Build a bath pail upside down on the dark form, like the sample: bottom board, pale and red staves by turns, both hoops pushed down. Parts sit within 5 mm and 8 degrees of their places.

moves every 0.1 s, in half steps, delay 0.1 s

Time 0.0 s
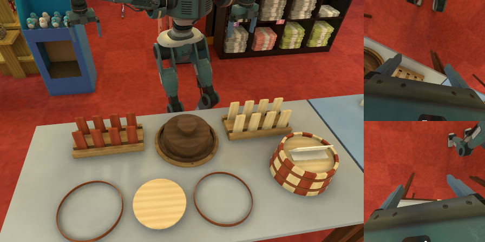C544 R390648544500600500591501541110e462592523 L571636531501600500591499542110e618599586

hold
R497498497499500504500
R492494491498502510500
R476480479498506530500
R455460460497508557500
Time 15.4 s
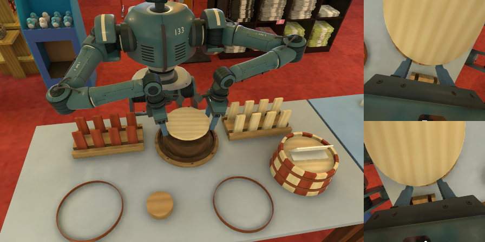C544 R484683428515599502516500401061e401638419 L529684435485599498483499599061e604619467

hold
R513500504 L490500498
R506498503 L496500499
R497498503 L504500501
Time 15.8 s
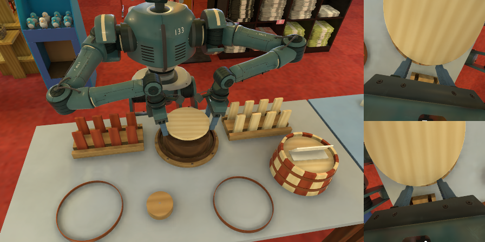C544 R484683428515599502516500401061e401638419 L529684435484599498484499599061e605619467

R487498501 L514498503
R482490498 L518490504
R482478496 L517476503
R479456496 L523452503
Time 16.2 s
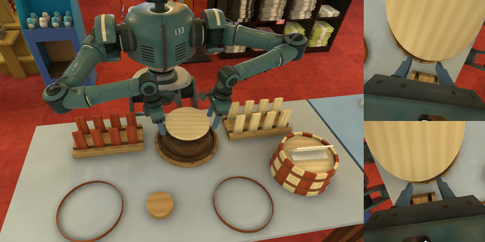C544 R481680428517599503516500401060e397637421 L532681435483598497483500599060e607618472

R473436496 L528430503
R469424494 L531420506
R470426495e474456505 L530422507e510472533
R477448497e482466504 L521444504e507478521
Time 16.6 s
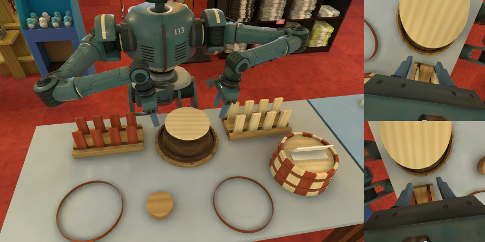C544 R475665427517599503517500401060e392629421 L538665437483598497483500599060e610613479

R487472498 L513468502e503488511
R496490499 L506488500
hold
hold
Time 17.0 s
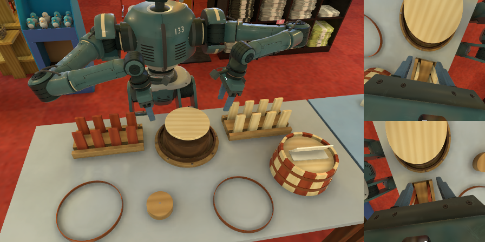C544 R473661426517599503517500401060e391627422 L540661437483598497483500599060e611612481

R500500500
B499501500
B492505500
B481513501
B470521501
B462526501
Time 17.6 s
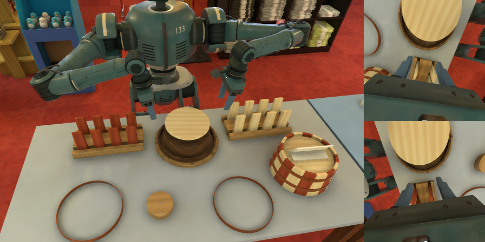C544 R475662430517599503517500401060e393627426 L542661440483599498483499599060e612612485

B459527501
B463525501
B473519501
B486510500
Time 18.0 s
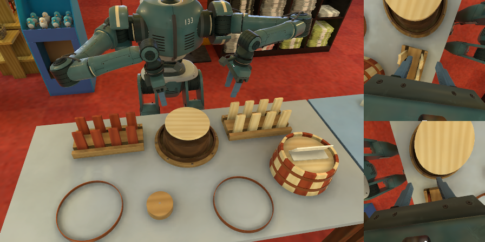C544 R485661450517599503517500401060e403627446 L552661461483598497483500598060e623612506

R499502496501500499500
hold
hold
hold
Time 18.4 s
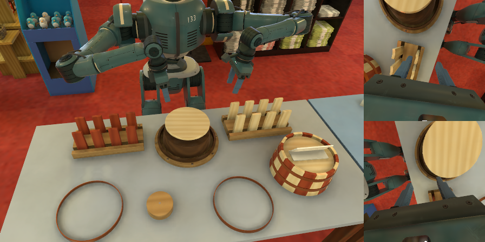C544 R486662452517598503517500401060e403627447 L553661462483599497483500599060e623612507

hold
hold
R492500497500500500460 L504500490500500497460
R479500496500500503460 L509500477501502496460
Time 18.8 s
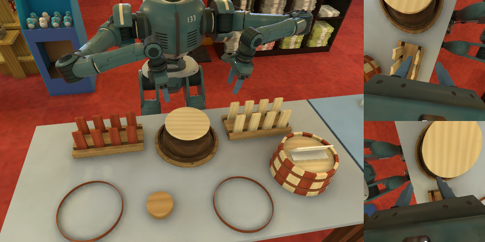C544 R486661452517598503517500401060e403627447 L553661462483599497483500598060e623612507

R449500488499502507460 L516502451502502490460
R420500481497502511500 L523506427502502484500
R397502475497502514500 L528526414502504482500
R388506475498502516500 L528546420503504483500
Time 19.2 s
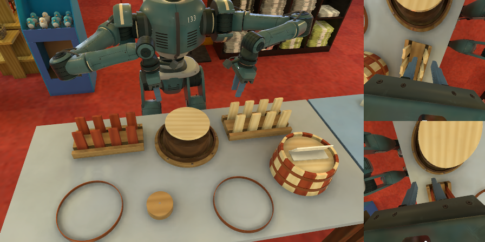C544 R473661449511599502516500401027e391626454 L557662450492600499484500599027e619611497

R393522476498502516500 L522548442502502487500
R407538479498502513500 L513538468500502492500
R436542487498502510500 L506520486e493496490
R468534493 Le497494497
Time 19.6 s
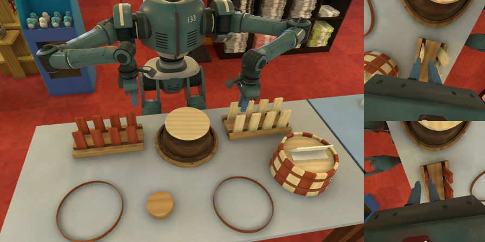C544 R451667444502600501514500401019e379627466 L561671439500600500486500599019e615612490

R489518497
hold
L500500500
hold
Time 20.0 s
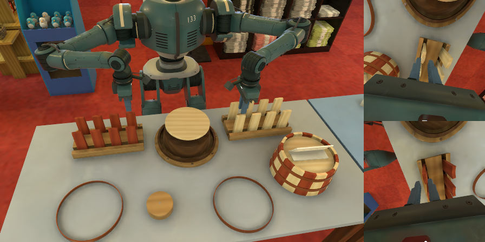C544 R449670444500600500514500401019e378628467 L561671439500600500486500599019e615612490

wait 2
L500502500
L501506499
L501516496
L501526496
L501530499501500499500
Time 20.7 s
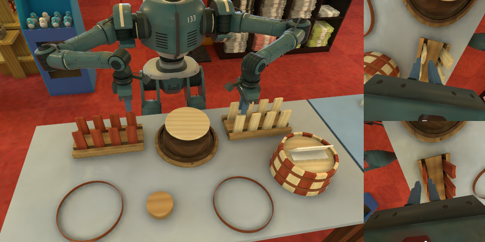C544 R449670444500600500514500401019e378628467 L561673439500600500486500599019e615613490

L500530500
L500522500
L500514500
L500506500
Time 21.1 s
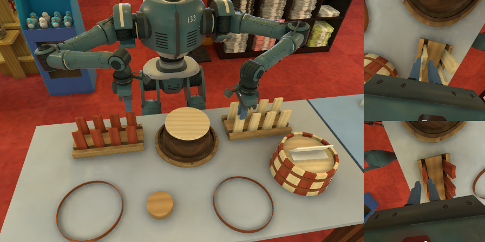C544 R449670444500600500514500401019e378628467 L561679438501600501486499599019e615615489

hold
hold
L500500500500500500481
hold
hold
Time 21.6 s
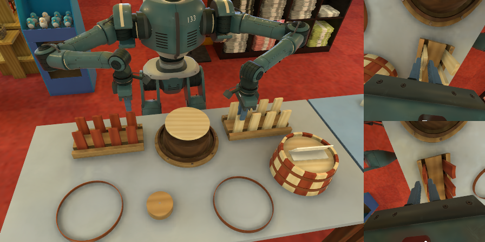C544 R449670444500600500514500401019e378628467 L561680438501600501486500599013e615616489

hold
hold
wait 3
L500482500
L499460501
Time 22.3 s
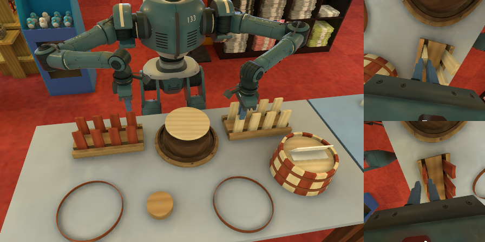C544 R449670444500600500514500401019e378628467 L562679439501600501486499599010e615615489

L497430503500502500500
L487412507500508500500
L459422518500526500500
L428450532500544500500e478472474
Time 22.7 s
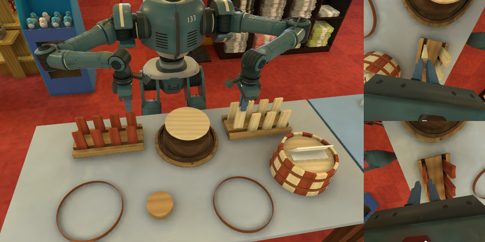C544 R449670444500600500514500401019e378628467 L559664440500600500491500600010e614609489

L401480544500560500500e466476460
L386500553500568500500e454486447
L388526551500568500500e447504440
L401548544501560501500e447514443
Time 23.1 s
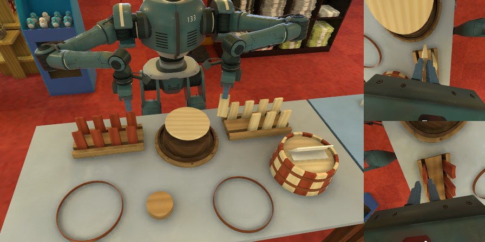C544 R449671444500600500514500401019e378628467 L538661450501600499536500593010e604606478

L430550532501542501500
L463540517500522503500
L487522507500508503500
L499506501
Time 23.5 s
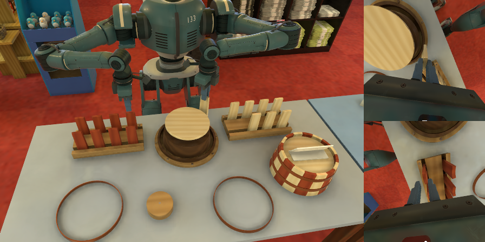C544 R449670444500600500514500401019e378628467 L525670455500600500560500580010e598610472

L500500500500500500500
hold
R500502500 L499500499
L496504493
R500506497 L493510487
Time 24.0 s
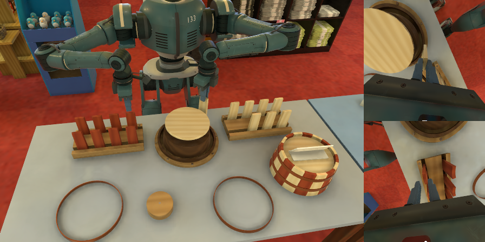C544 R449671444500600500514500401019e378628467 L525670455500600500560500580010e597610472

R500516497499500501500 L490514482
R500526497 L489516480499500499500
R500530500 L493520487
R500530500 L497526497
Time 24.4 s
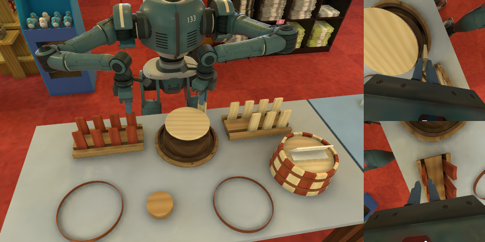C544 R449675443500600500514500401019e378630468 L523673452501600500560500580010e594612469

R500524500 L500524500
R500514500 L501516501
L501508499
hold
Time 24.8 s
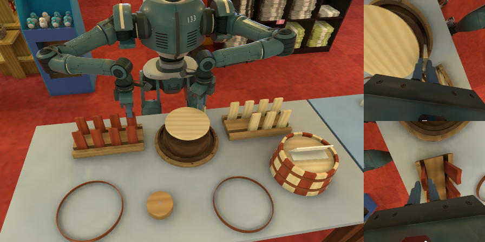C544 R449679443500600500514500401019e378631468 L523678452501600499560500580010e594614469

L500500500
hold
R500500500500500500481 L500500500500500500510
L500500500500500500509
hold
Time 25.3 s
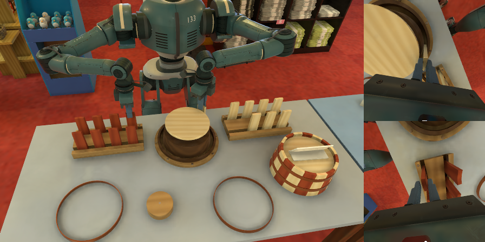C544 R449679443500600499514500401011e378631468 L523678452501600499560500580017e594614469

hold
hold
hold
R500486500 L500488500
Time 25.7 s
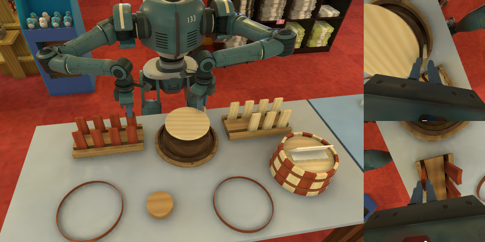C544 R449679443500600499514500401010e378631468 L523678452501600499560500580019e594614469

R500470500 L500474500
R500456500 L504464499
R501450501 L513464499500496500500
R511466514500502500500e507482490 L541476493500482500500
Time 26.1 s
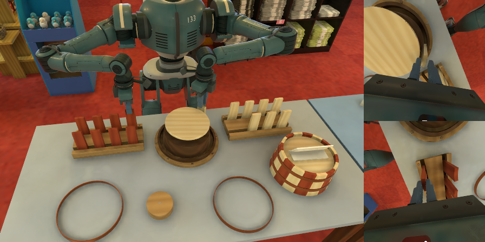C544 R449672443500600499514499401010e378628467 L523672451501600499560500580019e596611470

R524486533500506500500 L574490486500470500500
R550498560500510500500 L608498478500456500500
R576500580503514500500 L633500473500446500500
R594500581503516500500 L646502472501442501500e571506590
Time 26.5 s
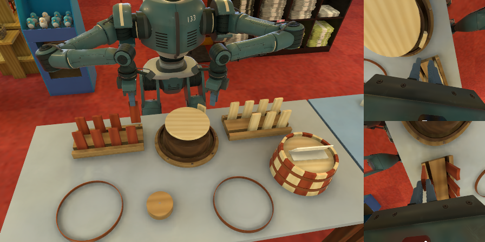C544 R457669453500600499508499400010e385628460 L541670448501600499537500593019e610612484

R604500572501518499500 L643504474501442501500
R613500552501520499500e628488425 L627504476500448500500
R619500532501522499500e636466439 L608506478500456497500
R624500510500520500500e638472455 L571506486500472497500
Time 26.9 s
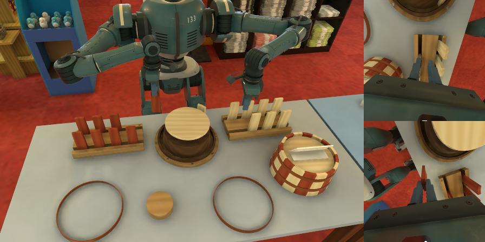C544 R480669466500600500495500400010e412625444 L570671442500600500497500600019e620614499

R626500491500520500500e632486471 L535504493500486500500
R620500474500518497500 L513502496
R605502464500514497500
R570504471500510497500
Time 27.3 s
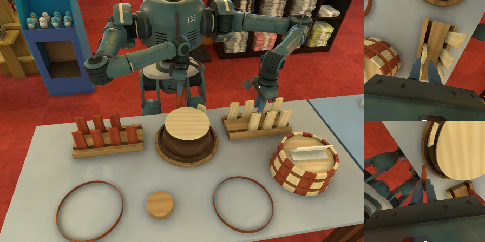C544 R506669464499600500481500402010e437623439 L578671441500600500486500599019e621614501

R537502481499506499500
R514502489
hold
hold
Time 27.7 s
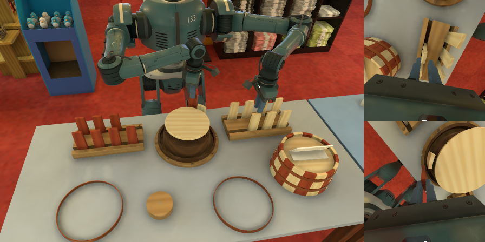C544 R513669461500600500478500402010e441623439 L578671441500600500487500599019e621614501

hold
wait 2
R499498499
hold
hold
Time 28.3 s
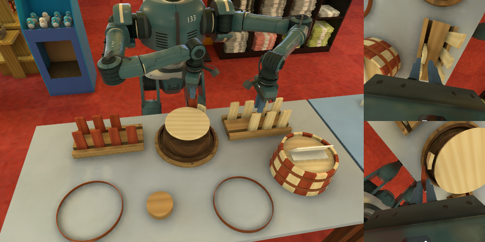C544 R513669460500600500478500402010e441623439 L578671441500600500487500599019e621614501

hold
R499506493 L501502501
R499510487 L501506501
R497514483499500501500 L501516501501498499500
R497518480 L500524500
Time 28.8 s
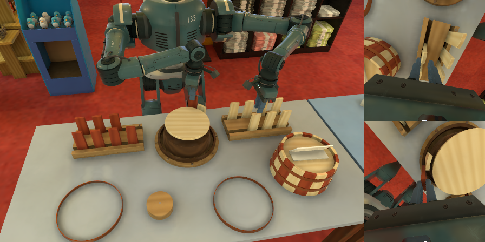C544 R513671458499600500478499402010e440624439 L578673441500600501486500599019e621614501

R500524486 L500530500
R501526496501502501500 L500530500
R503522500 L500522500
R503516500500502500500 L500514500
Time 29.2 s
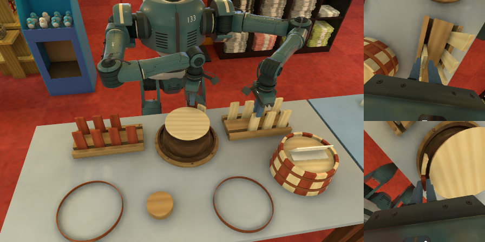C544 R513676456498600500477500403010e440627439 L578679441501600501486499599019e621616501

hold
R499502501
R499500501500500500510 L500500500499500499481
R500500500500500500509
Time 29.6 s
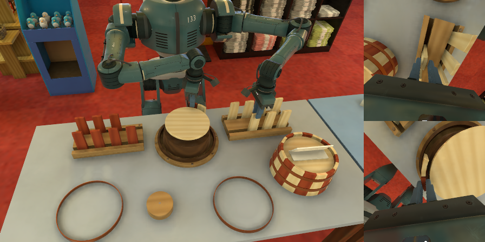C544 R513677456499600500477499403013e440627440 L578680441501600500486500599015e621617501

hold
hold
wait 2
R500490500 L500484500
R500478500 L500462500
